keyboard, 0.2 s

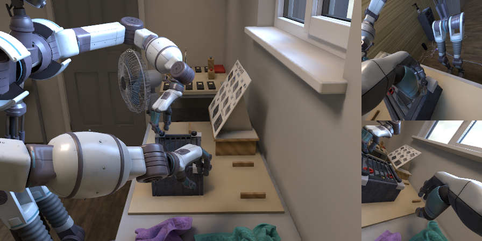R 36 552 926, 32 88 34, 60 -47 65, 36, tips 21 29 153, 34 86 155, 9 86 154. L -93 568 1359, -2 100 -1, 61 2 79, 28, tips 21 -34 153, 34 -82 155, 9 -82 154. Base. Camera 1588, -1 37 93, 100 3 0

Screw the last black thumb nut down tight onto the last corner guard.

L> w1 q22
